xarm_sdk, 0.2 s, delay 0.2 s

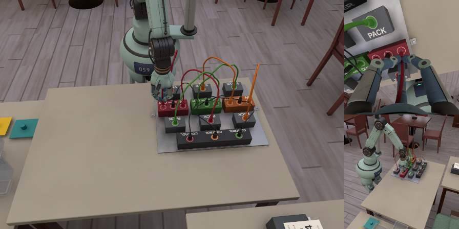R 373 97 107, 1 -1 -100, -66 -75 0, 3, tips 0 -9 147, 8 5 147, -8 4 146. Base. Camera 1124 151 884, -65 -1 -76, -3 100 1
arm.set_servo_cartesian([373.0, 96.7, 107.1, 179.9, -0.6, -41.1])
arm.set_gripper_position(17)
arm.move_thumb(0.0, -9.5, 146.5)
arm.move_index(8.5, 5.2, 147.0)
arm.move_middle(-7.6, 4.2, 146.4)
base.move(0.0, 0.0, 0.0)

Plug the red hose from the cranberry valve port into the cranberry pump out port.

arm.set_servo_cartesian([372.2, 96.7, 92.2, 179.9, -0.7, -41.1])
arm.set_gripper_position(101)
arm.move_thumb(0.0, 11.6, 134.5)
arm.move_index(-18.5, -10.8, 127.0)
arm.move_middle(16.4, -9.8, 127.4)
